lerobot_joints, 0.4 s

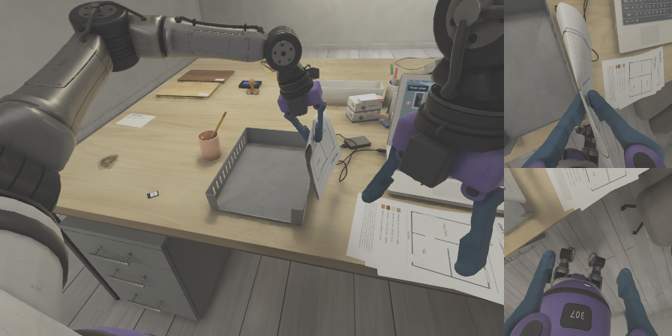R joints 107 7 -87 85 -74 96 -101, 444 31 277, 0 0 -100, 0 -100 0, 100. L joints 118 57 -123 95 104 -61 76, 564 340 191, 29 -18 -94, 64 -69 33, 2. Torso joints 163. Camera 206 -53 519, 34 71 -62, 87 -49 -8
{"right_j1.pos": 106.6, "right_j2.pos": 6.5, "right_j3.pos": -87.1, "right_j4.pos": 84.5, "right_j5.pos": -73.9, "right_j6.pos": 96.1, "right_j7.pos": -100.7, "right_grip.pos": 100, "left_j1.pos": 118.4, "left_j2.pos": 57.4, "left_j3.pos": -122.6, "left_j4.pos": 94.7, "left_j5.pos": 104.4, "left_j6.pos": -60.9, "left_j7.pos": 75.7, "left_grip.pos": 2, "t1.pos": 163.4}

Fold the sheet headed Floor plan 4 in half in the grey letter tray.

{"right_j1.pos": 106.6, "right_j2.pos": 6.5, "right_j3.pos": -87.2, "right_j4.pos": 84.5, "right_j5.pos": -73.9, "right_j6.pos": 96.1, "right_j7.pos": -100.7, "right_grip.pos": 100, "left_j1.pos": 116.2, "left_j2.pos": 76.0, "left_j3.pos": -119.3, "left_j4.pos": 97.8, "left_j5.pos": 104.6, "left_j6.pos": -58.1, "left_j7.pos": 61.7, "left_grip.pos": 4, "t1.pos": 163.9}
